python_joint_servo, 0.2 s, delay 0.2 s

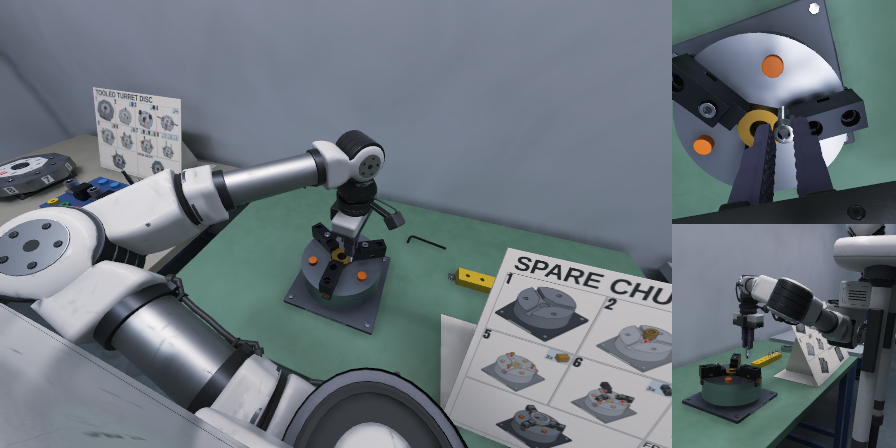R joints -88 109 73 129 65 91 -129, 568 113 219, 0 0 -100, -100 8 0, 15. Torso joints 668. Base. Camera 246 29 613, 67 25 -70, 35 -94 0
arm.servo_j([-1.537, 1.896, 1.280, 2.244, 1.141, 1.586, -2.246])
arm.gripper.move(0.015)
torso.move(0.668)
base.move(0.000, 0.000, 0.000)

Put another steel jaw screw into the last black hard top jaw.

arm.servo_j([-1.673, 1.928, 1.317, 2.269, 1.136, 1.529, -2.632])
arm.gripper.move(0.000)
